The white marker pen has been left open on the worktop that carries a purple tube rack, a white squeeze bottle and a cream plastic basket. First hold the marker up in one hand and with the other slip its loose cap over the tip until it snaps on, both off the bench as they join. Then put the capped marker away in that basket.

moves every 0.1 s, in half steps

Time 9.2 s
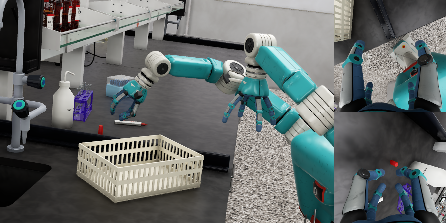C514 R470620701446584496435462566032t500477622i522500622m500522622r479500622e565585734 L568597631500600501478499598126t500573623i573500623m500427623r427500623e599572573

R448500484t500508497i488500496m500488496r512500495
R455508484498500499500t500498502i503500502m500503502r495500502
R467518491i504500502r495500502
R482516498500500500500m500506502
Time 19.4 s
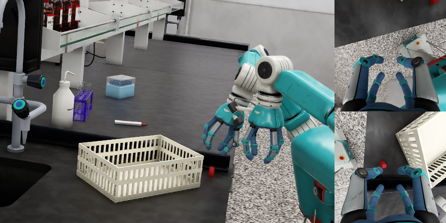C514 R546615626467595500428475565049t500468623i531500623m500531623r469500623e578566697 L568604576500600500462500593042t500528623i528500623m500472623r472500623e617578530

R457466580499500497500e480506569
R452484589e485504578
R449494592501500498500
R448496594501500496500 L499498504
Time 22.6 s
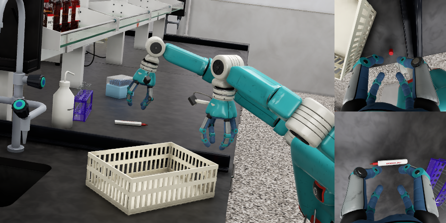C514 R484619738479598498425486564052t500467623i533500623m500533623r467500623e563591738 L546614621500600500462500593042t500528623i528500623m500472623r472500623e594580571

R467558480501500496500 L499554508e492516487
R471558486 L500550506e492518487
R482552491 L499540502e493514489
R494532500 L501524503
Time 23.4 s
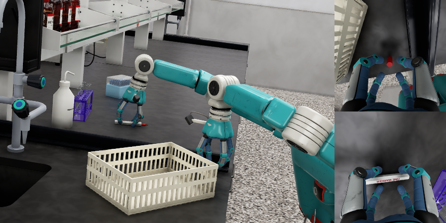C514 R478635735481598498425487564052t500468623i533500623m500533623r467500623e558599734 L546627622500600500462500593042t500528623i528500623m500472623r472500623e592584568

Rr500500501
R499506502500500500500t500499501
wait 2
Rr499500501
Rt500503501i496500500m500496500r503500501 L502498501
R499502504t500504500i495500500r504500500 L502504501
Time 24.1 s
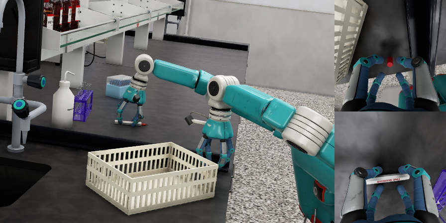C514 R478635734481598498425487564050t500469623i532500623m500532623r468500623e558599733 L546627622500600500462500593042t500528623i528500623m500472623r472500623e592584568

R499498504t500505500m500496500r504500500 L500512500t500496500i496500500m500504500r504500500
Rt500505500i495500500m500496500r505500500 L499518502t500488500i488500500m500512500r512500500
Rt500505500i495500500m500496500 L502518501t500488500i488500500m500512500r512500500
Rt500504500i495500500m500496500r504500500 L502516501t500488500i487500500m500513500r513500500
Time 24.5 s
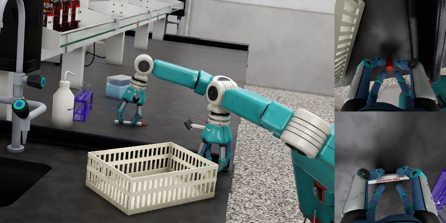C514 R478635735481598498424487564039t500475623i526500623m500527623r474500623e558599733 L545631622500600500462500593025t500518623i520500624m500480624r480500624e591586567

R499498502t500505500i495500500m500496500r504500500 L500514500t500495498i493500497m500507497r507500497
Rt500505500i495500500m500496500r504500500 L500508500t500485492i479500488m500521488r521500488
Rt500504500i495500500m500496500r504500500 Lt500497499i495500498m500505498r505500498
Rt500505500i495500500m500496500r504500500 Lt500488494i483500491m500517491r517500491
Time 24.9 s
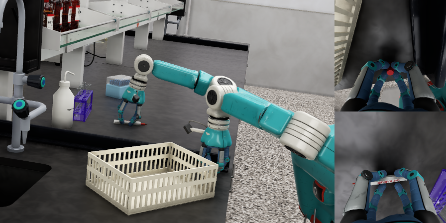C514 R477635735481598498425487564029t500481623i521500623m500523623r478500623e558600733 L545634622500600500462500593009t500511622i512500621m500489621r489500621e590587566

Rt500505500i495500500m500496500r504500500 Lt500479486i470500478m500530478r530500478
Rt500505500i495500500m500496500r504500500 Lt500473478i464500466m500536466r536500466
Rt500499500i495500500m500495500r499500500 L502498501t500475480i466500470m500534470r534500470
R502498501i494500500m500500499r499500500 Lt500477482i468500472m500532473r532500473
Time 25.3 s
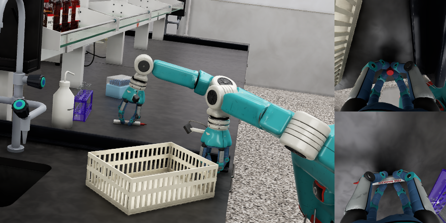C514 R477635735481598498425487564023t500483624i516500624m500520624r480500624e558599733 L545634622500600500462500593007t500510621i510500621m500490621r490500621e590587566

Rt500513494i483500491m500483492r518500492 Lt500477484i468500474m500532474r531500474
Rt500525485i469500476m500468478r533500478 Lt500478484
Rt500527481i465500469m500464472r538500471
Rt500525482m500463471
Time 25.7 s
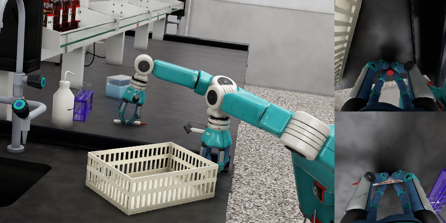C514 R477635735481598498425487564018t500487622i513500623m500518623r482500622e558599733 L545634622500600500462500593007t500510621i510500621m500490621r490500621e590587566

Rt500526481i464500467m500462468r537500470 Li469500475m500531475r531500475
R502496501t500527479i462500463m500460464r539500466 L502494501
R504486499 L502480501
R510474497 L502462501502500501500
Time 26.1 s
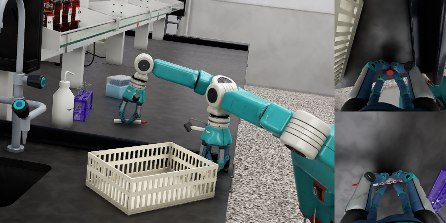C514 R478633735481598498424487564018t500487622i513500623m500518623r482500622e558599733 L545631622500600500462500593007t500510621i510500621m500490621r490500621e591586566

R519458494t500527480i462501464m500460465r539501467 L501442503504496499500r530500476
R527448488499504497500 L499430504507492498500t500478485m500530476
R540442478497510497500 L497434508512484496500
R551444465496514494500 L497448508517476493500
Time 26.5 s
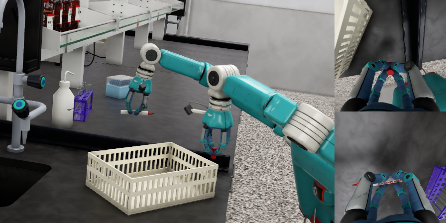C514 R484623731483598498427489568018t500487622i513500623m500518623r482500622e562593736 L545618623502600508454494589007t500510622i510500621m500490621r490500621e592582569

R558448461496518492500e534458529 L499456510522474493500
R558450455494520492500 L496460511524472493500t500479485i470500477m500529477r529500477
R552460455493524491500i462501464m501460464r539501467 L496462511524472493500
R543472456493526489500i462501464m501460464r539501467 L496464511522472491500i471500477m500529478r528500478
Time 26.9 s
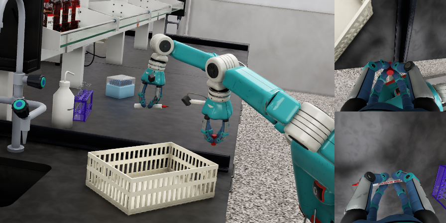C514 R496614722488599496439496579018t500487622i513500623m500518623r482500622e568585741 L544610626505597525436483575007t500510622i510500621m500490621r490500621e593582568

R534482459494528487500i462501464m501460464r539502467 L496464511522472491500
R529488459493528489500i462502464m501460464r539502467 L498462512524470493500
R526492462493528489500i462502464m501460464r539502467 L498462512524470493500t500480486i472500478m500528479r528500479
R526492462493528489500i462502464m501460464r539502467 L499462510524472493500
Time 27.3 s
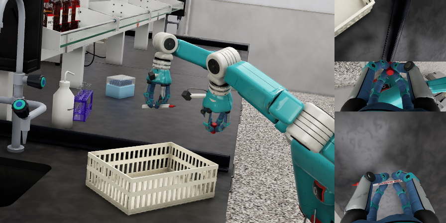C514 R502612713496600493457504590018t500487622i513500623m500518623r482500622e568583740 L543602629503591542421476556007t500510622i510500621m500490621r490500621e594581565

R524492462493528489500i463502464m501460464r539502467 L496464511522472493500
R526492462493528489500t500526480i462502464m501460464r539502467e503490491 L498464512522472491500
R526492462491528488500i462502464m501460464r539502467e501488490 L500462513524472493500
R524492462491526488500i463502464m501460464r539502467 L499462510524472493500r527500479
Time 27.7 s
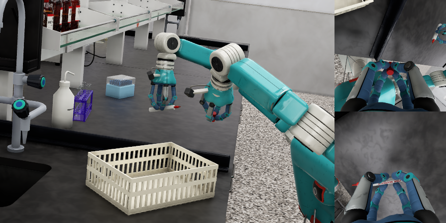C514 R507611704502599488478512597018t500487622i513500623m500518623r482500622e569581738 L542595631497582557410474534007t500510622i510500621m500490621r490500621e595581561

R525492464493526489500i463502464m501460464r539502467 L498462512524472493500
R525494464493528489500i463502464m501460463r539503467 L497464514524472492500e514490479
R526492462493528489500i462503464m501460463r539503467 L498464512522472491500e515490480
R526490462493528489500t500526481i463503464m501460464r539503467 L500462513522472493500
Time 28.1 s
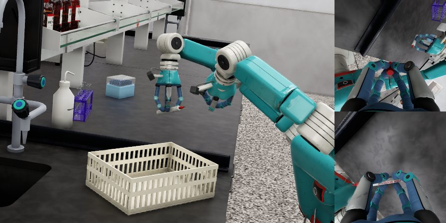C514 R513610696507598482499518598018t500487622i513500623m500518623r482500622e569580738 L541587634489572569403476509007t500510622i510500621m500490621r490500621e598579557

R526492462493528489500i463503464m501460464r539503467 L497468514524472493500
R526492462493528489500i463503464m501460463r539503467 L496476518524474493500
R526492462493528489500i462503464m501459463r539503467 L493490525519476494500
R525492464493528489500i463503464m501460463r539503467 L491502531517478493500
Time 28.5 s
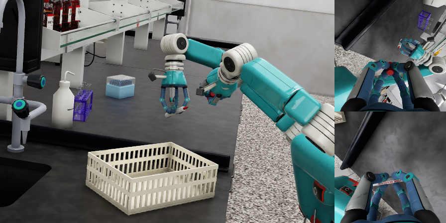C514 R518609688511596476521522595018t500487622i513500623m500518623r482500622e570579738 L539583639479561576403481487007t500510622i510500621m500490621r490500621e599578553

R523490464493526489500i463503464m501460463r539503467 L488514534517480495500
R523488466494522492500i463503464m501460463r539503467 L488522534515482495500
R520486467496518494500i463503464m501460463r539503467 L489526537514484496500
R516484474498512495500i463503464m501460463r539503467 L489526537512484496500
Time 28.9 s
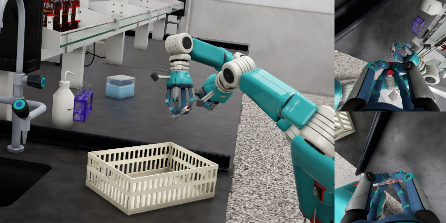C514 R522607680512595470537523590018t500487622i513500623m500518623r482500622e571578737 L536588647470553579405487473007t500510622i510500621m500490621r490500621e599580553

R509486480497506497500i463503464m502460463r539503467e502490488 L490520528510488497500
R507490487499504497500t501525482i463503464m502460463r539503468 L493512519507492498500
R505492491i463503464m502460463r539503468 L498506512
R504492495500502500500t501525482i463503464m502459463r538503468 L500502506500498500500
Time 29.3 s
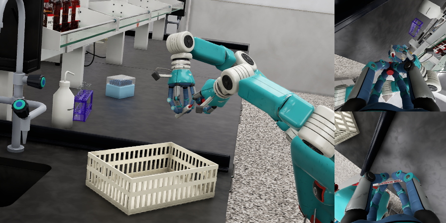C514 R523606678513594470540523589018t500487622i513500623m500518623r482500622e571576735 L535591651467550580406490468007t500510622i510500621m500490621r490500621e598580555

R503494499t501525482i463503464m502459462r538504468 L499500502500498500500
Rt501525482i463503464m502460463r538504468
Rt501525482i463503464m502460463r538504468
Rt501525482i463504464m502460463r538504468
Rt501525482i463504464m502459462r538504468
Ri463504464m502459462r538504468
Ri463504464m502460462r538504468 L502498501
Rt501525483i463504465m502460463r538504469 L500500506499498502500
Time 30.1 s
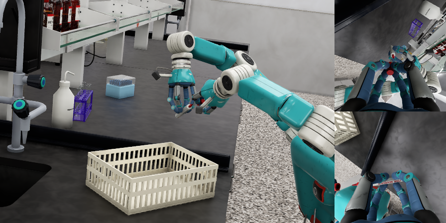C514 R523605677513594469540523589018t500487622i513500623m500518623r482500622e572576735 L534591651467550580406490467007t500510622i510500621m500490621r490500621e598580555

Rt501525483i463504465m502460463r538504469 L497502514499494504500
Rt501525483i463504464m502459462r538504468 L495502520498490506500
Rt501525483i463504465m502459462r538504469 L495502521498490506500
Rt501525483i463504464m502459462r538504469 L493502521497490508500
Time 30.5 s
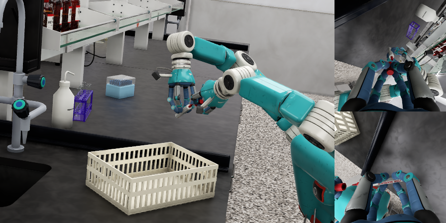C514 R523605677513594469540523589018t500487622i513500623m500518623r483500622e571576735 L533593654460550577409487462007t500510622i510500621m500490621r490500621e599577558

Rt501525483i463504465m502460463r538504469 L493502519495490507500
Rt501524483i463504464m502460462r538504469 L496502518496490505500
Rt501524483i463504465m502459462r538504469 L496504518499492504500
Rt501524483i463504465m502459462r538504469 L497506516499494504500
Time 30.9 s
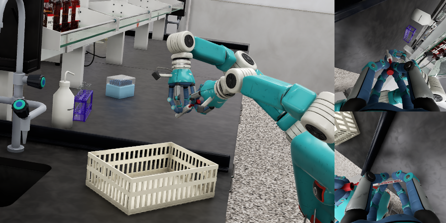C514 R523605677513594469540523589018t500487622i513500623m500518623r483500622e571576735 L531593658454550573412483456007t500510622i510500621m500490621r490500621e600573563

Rt501524483i463504464m502459462r538505469 L497506514
Rt501524483i463504464m502459462r538505469 L499504510499498502500
Rt501524483i463504464m502459461r538505469 L499502508
Rt501524483i462504464m502459460r538505469 L498500506
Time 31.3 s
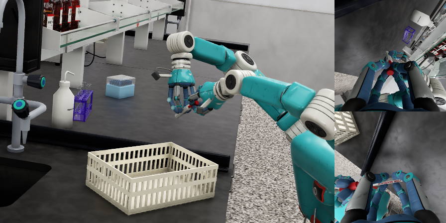C514 R523606678513594470540523589018t500487622i514500623m500518622r483500622e571576735 L530595660451549572413481454007t500510622i510500621m500490621r490500621e601572565

Rt501524483i462504464m502460462r537505469 L497500503
Rt501524484i462504464m502460462r537505470 L496502501
Rt501524484i462504464m502460462r537505470 L494502498
Rt501524484i462504464m502460462r537505470 L492498497
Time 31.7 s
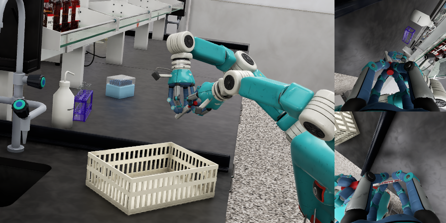C514 R523606677513594470540523589018t500487622i514500623m500518622r483500622e571576735 L529595660451549572413481454007t500510622i510500621m500490621r490500621e600573566

Rt501524483i462504464m502460462r537505470 L493498495501502498500
Rt501525483i462505464m502460462r536505470 L495498496501504496500
Rt501525483i462505464m502460462r536505471 L496500499502508494500
Rt501525483i462505464m503460462r536505471 L497500501502512494500
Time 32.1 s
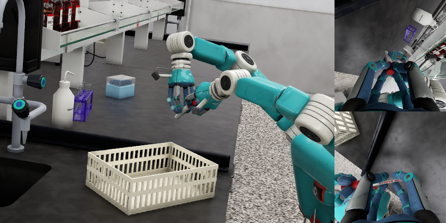C514 R523605677512594470541523588018t500486622i514500623m500518622r483500622e571576735 L529595660455550574411484457007t500510622i510500621m500490621r490500621e597576565

Rt501524483i462505464m503460462r536505471 L499500502503514492500
Rt501524483i462505464m503460462r536505471 L501500504503514492500
Rt501524483i462505464m503460462r536505471 L501500504505512493500
R502496501t501524483i462505464m503460461r536505471
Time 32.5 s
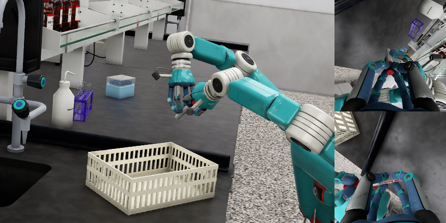C514 R523605677513594470540523589018t500487622i514500623m500518622r483500622e572576735 L528596661466550579407490466007t500510622i510500621m500490621r490500621e593583565

Rt501524483i462505464m503460461r536505471
Rt501524483i462505464m503460461r536505471 L504498501
Rt501524483i462505464m503460461r536505471
Rt501524483i462505464m503460461r536505471 Lt500476482i468501473m500531474r531501474
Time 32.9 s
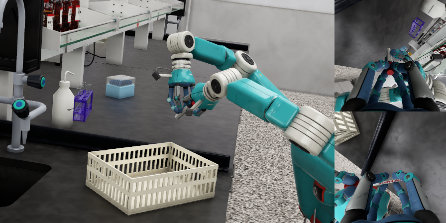C514 R523605677513594470540523589018t500487622i514500623m500518622r483500622e571576735 L528596661466550580406490466007t500510622i510500621m500490621r490500621e593583565

Rt501524483i462505464m503460461r536506471 L501500504t500474478i465501467m500535468r535501468
Rt501524483i462505464m503460461r536506471 L499502508t500473477i464501466m500535467
Rt501524483i462505464m503460461r536506471 L498504512
Rt501524483i462505464m503460461r536506471 L497506514m500536467r535501467
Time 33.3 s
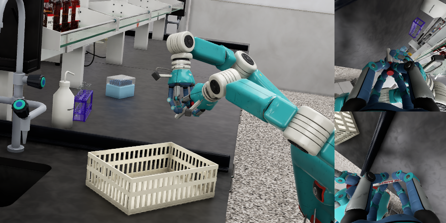C514 R523606678512595470540523589018t500487622i514500623m500518622r483500622e571576735 L528597663466550580406490466007t500510621i510500621m500490621r490500621e592583566

Rt501524484i462505464m503460461r536506472 L497508516
Rt501524484i462505464m503460461r536506472 L496510518
Rt501524484i462505464m503460461r536506472 L495514521
Rt501524484i462505464m503460461r535506472 L496516524
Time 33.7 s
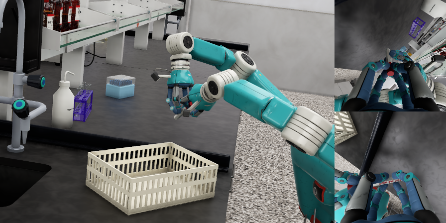C514 R522607679512595470541522589018t500487622i514500623m500518622r483500622e571577736 L527598665466550580406490466006t500510621i510500620m500490621r490500621e591584568

Rt500528478i462500463m500461466r538500467 L495516526t500474479m500536466r536500466
L495518528
L494522530
L496524530
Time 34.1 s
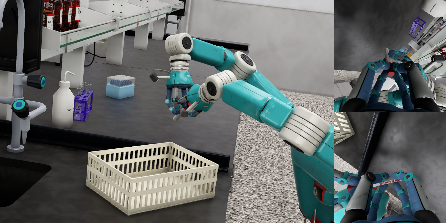C514 R522608680512595471542521588017t500487622i514500623m500518622r484500622e571577736 L525599666466550580406490466006t500510621i510500620m500490621r490500621e591585570

hold
hold
L498518525
hold
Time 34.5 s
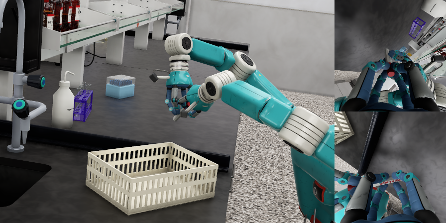C514 R521608680512595471542521588017t500487622i514500623m500518622r484500622e571577736 L525599667466550580407490466006t500510621i510500620m500490620r490500621e591585571

hold
L503514516
L507510509
L508504503
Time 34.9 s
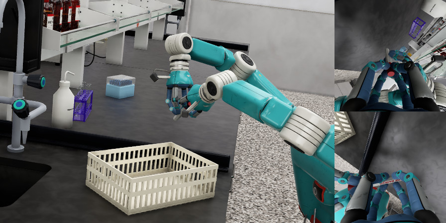C514 R522607679513595471541522588017t500487622i514500623m500518622r484500622e571577736 L526598665466550580406490466006t500510621i510500620m500490620r490500621e591585570

L510500497
L509496493
L510492489
L510490489
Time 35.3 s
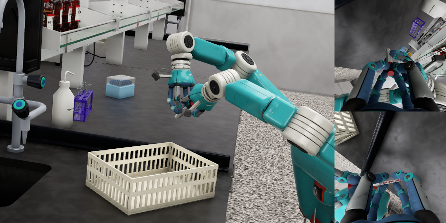C514 R523606678513594470540523589018t500487622i514500623m500518622r483500622e571576735 L528597663466550580406490466006t500510621i510500620m500490621r490500621e592584567

L508490490
L505492493
hold
L503494497
hold
Lt500479485i471500477m500529476r530500476
L502496501t500492496i489500494m500512494r512500494
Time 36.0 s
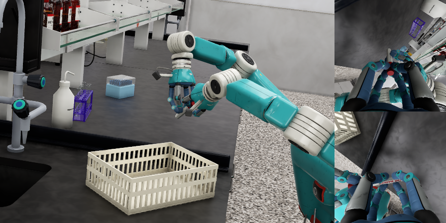C514 R523605677512594469540523589018t500487622i514500623m500518622r483500622e572576735 L528597662466550580406490467007t500510621i510500621m500490621r490500621e592583566

L501498503t500501500i501500500m500499500r499500500
Lt500502500i502500500m500498500r498500500
L502498501t500503499i502500499m500497499r498500499
Lt500503499i503500499m500497499r497500499
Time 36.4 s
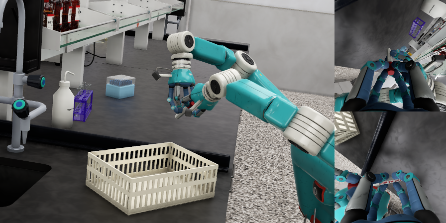C514 R523605677512594470540523589018t500487622i514500623m500518622r483500622e572576735 L528597662466550580406490467013t500513622i512500621m500487621r486500622e592584566

L503496499t500513500i512500501m500488501r487500500
L507488486t500512501i512500502m500488502r485500501
L515476469i510500502m500490502r489500501
L525464447497504501500t500503501i506500501r496500501
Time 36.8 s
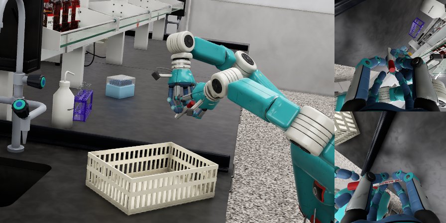C514 R523605677513594469540523589018t500487622i514500623m500518622r483500622e571576735 L529595659466550580406490467036t500525622i523500622m500476623r474500623e593583563

R500496500 L534458427493508502500t500501501
R491490497499498502500 L542464415488516504500m500498500
R481484489500496506500 L548474411483522507500
R480486461499490515500 L548482411478528507500
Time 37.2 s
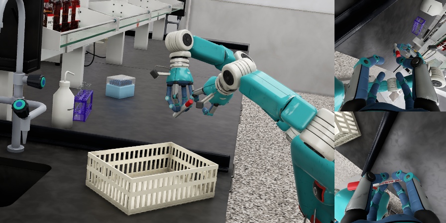C514 R521604676511595469538524589018t500487622i514500623m500518622r483500622e570576733 L538588642473556578404485478039t500526623i526500623m500474623r473500623e599581550

R487490430496482522500 L548486413476530507500
R489492411496478528500 L547488415476530508500e525494464
R488492407496478530500 L546488417476530508500
R489492405496480530500e498490446 L546486417476528508500
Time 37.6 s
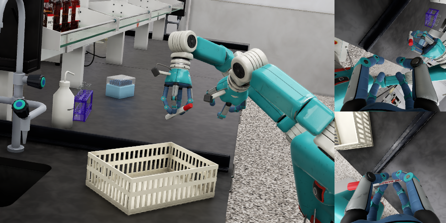C514 R517603659498595468520532593018t500487622i514500623m500518622r483500622e569575722 L548587623486568572403477503040t500526623i526500623m500473623r473500623e605580541

R487492404496480530500e499492442 L547488415476528507500
R488492402496478530500e500498441 L549488415476530507500
R490494403496478530500e500502441 L547490415474530508500
R490496403496478530500e500506439 L547488415474530508500
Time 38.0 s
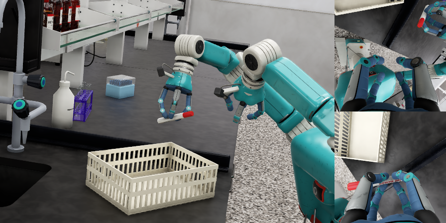C514 R514602641484592465500536593018t500487622i514500623m500518622r483500622e568574709 L557585606495578563407474525040t500526623i526500623m500473623r473500623e610579535

R492496402494478530500e502508439 L549486415476530508500
R495502399494478530500 L548488417476530508500
R497504399496480530500 L546488417476528507500
R502508399496480530500 L545488420476528507500
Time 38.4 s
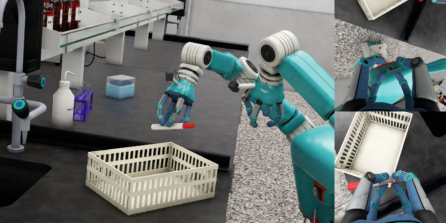C514 R511602616469585457474536590018t500487622i514500623m500518622r483500622e569577695 L568583585502589546418475552040t500526623i526500623m500473623r473500623e616579530

R501516401495480528500 L543490426478526507500
R494532413496484522500 L534490444483520505500e526494486
R487546430497490514500 L522492461489512502500e528486493
R482558449497496508500 L513496481495506502500e518488496
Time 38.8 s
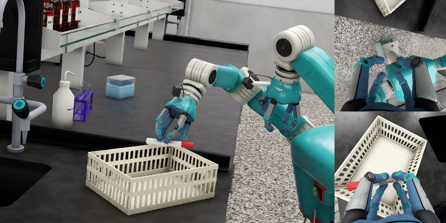C514 R509609597462579451458532585018t500487622i514500623m500518622r483500622e569584681 L575582572505594534428479566040t500526623i526500623m500473623r473500623e622577527

R479566463499498504500 L506498494497502501500e510496497
R478568471
R480564474
R485550478
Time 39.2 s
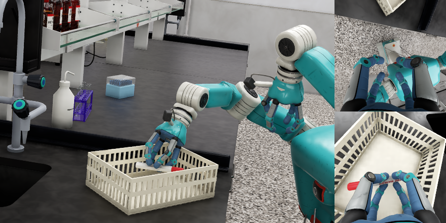C514 R504624590461578451457532584018t500487622i514500623m500518622r483500622e567594673 L576582571504594533429480567040t500526623i526500623m500473623r473500623e623576526

R490536486
R494524494
R498518495
R499514496
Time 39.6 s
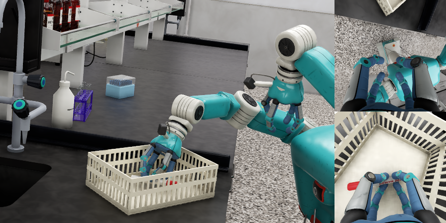C514 R502631587461578451457532584018t500487622i514500623m500518622r483500622e567600670 L576582571504594533429480567040t500526623i526500623m500473623r473500623e623576526

R501512498
R502508501
hold
hold
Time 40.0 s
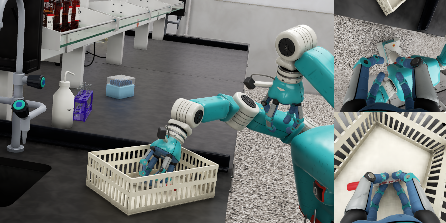C514 R502633587461578450457532584018t500487622i514500623m500518622r483500622e567600670 L576582571504594533428480567040t500526623i526500623m500473623r473500623e623576526

R500498500
hold
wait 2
Rt500522485i469500475m499468477r532500477
Rt500508496i488500493m500487494r512500494
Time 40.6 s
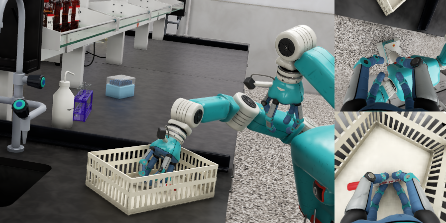C514 R502633587461578451457532584018t500487622i514500623m500518622r483500622e567601670 L576582571504594533428480567040t500526623i526500623m500473623r473500623e623576526

R502496501t500499500i501500500m500501500r499500500
Rt500498500i502500500m500502500r498500500
Rt500498499i504500500m500504500r498500500
Rt500497499i505500500m500505500r497500500
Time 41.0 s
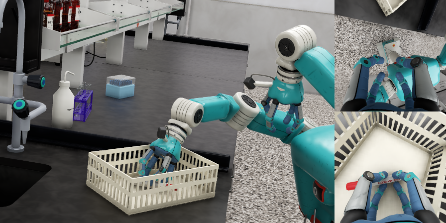C514 R502633587461578451457532584022t500483623i515500623m500519622r481500622e567600670 L576582571504594533428480567040t500526623i526500623m500473623r473500623e623576526

Rt500489500i515500500m500510501r488500501
Rt500487500i516500500m500507501r486500501
Ri510500500r484500501
Rt500497500i503500500r483500502
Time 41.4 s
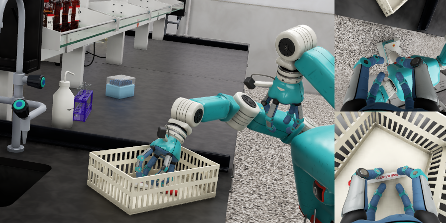C514 R502633587461578450457532584043t500471623i530500623m500527623r477500620e567600670 L576582571504594533428480567040t500526623i526500623m500473623r473500623e623576526

Ri499500500m500501500r483500503
Rt500502501r483500504
Rr483500504
Rr483500504
